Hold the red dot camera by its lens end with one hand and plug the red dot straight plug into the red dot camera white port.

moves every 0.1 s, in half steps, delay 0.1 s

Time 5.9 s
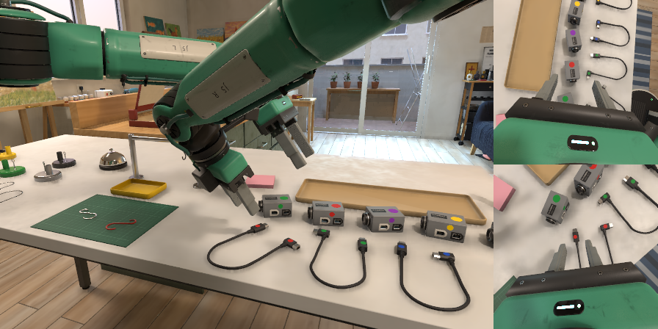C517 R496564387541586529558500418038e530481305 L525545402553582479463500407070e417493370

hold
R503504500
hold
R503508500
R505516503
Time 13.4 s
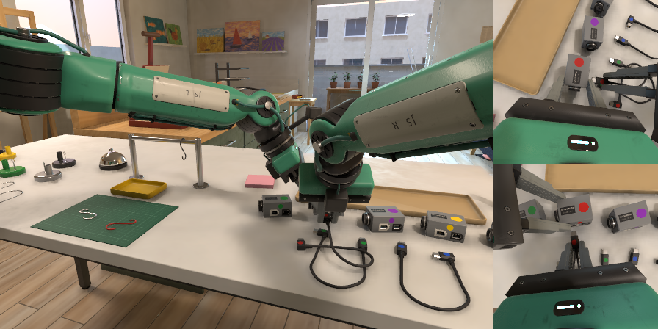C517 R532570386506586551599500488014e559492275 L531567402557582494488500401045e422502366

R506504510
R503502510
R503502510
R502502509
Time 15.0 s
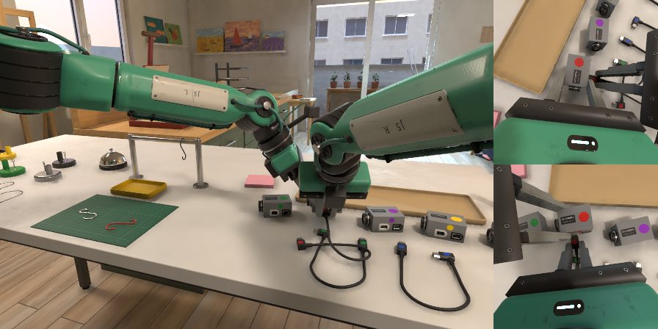C517 R533570393506583555600500490014e556494279 L531567404557582496490502401045e421502367

R503498513
hold
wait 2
R504502502501502502500
R505506493498504501500
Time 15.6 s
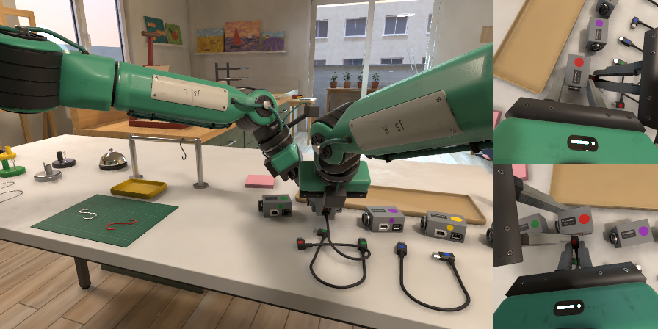C517 R533570393506583556600499491014e556494279 L531566404557582497490503400045e421502367

R504508486497504500500
R504510483496504501500
R505510488
hold
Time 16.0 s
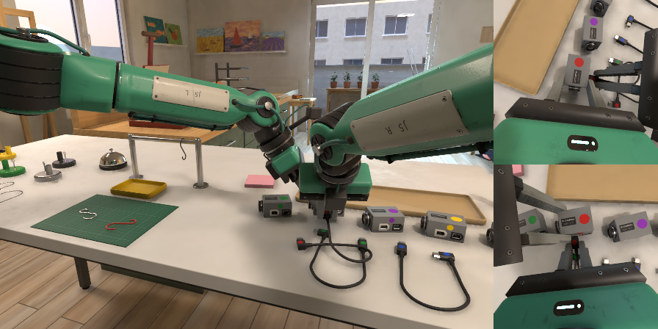C517 R533570390507584554599500488014e557494278 L531567401557582493488500401045e422502366

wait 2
R503504500500500500500
hold
R503504500
hold
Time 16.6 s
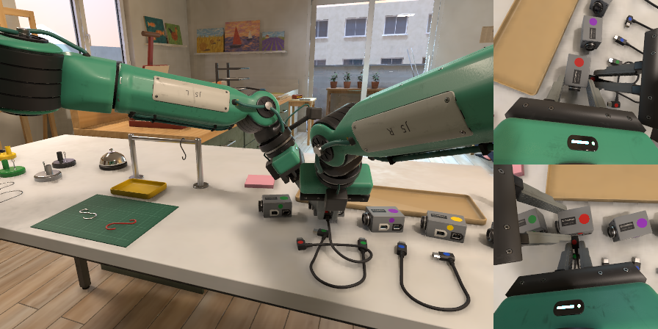C517 R533570390506584554599500489014e557494277 L531567402557582493488500401045e422502366

R503504500500500500500
hold
R503504500
hold
hold
R504506499498500501515
R505508496496502501500
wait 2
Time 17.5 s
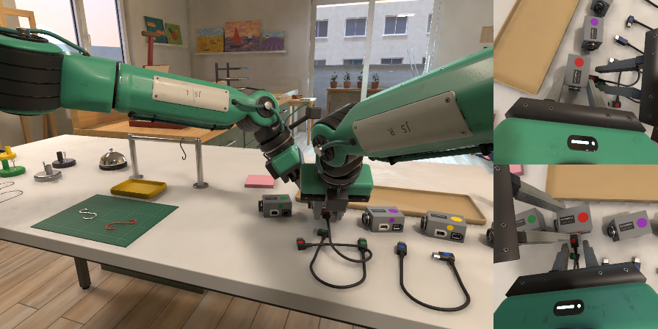C517 R533571390506584553599500488029e557494277 L531567402557582494488500401045e422502366

hold
R503504503
R504502502
R502496499
R501486492 L505506503
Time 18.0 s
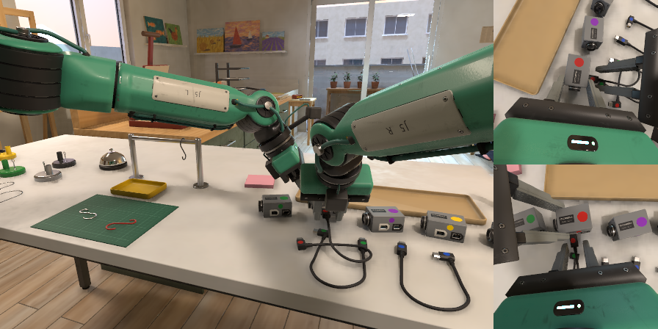C517 R533571390507585553599500488029e557494278 L531567402557582494489500401045e422502366

R500472482 L505508503
R500456469 L504514502
R498442457 L504520502
R497434453 L504524502
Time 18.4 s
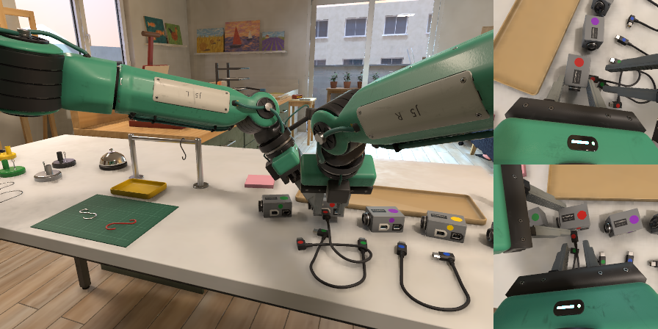C517 R533565386507585553599500488029e560490273 L531568402557582494488500401045e422503366

R496430451 L504522502
R497438456 L505516503
R498456467 L505510503
R501478483 L505508503
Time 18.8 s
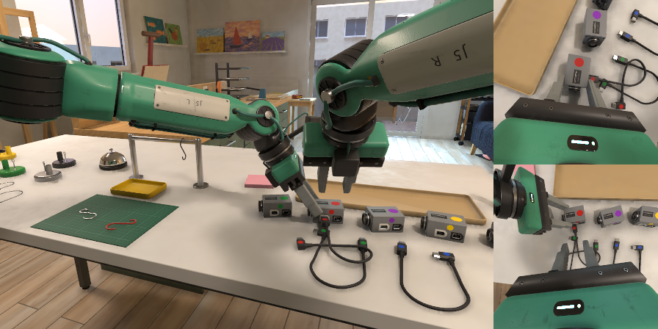C517 R532550376507584553599500488029e564482263 L531571402557582494489500401045e422505365

hold
R503502500
hold
hold
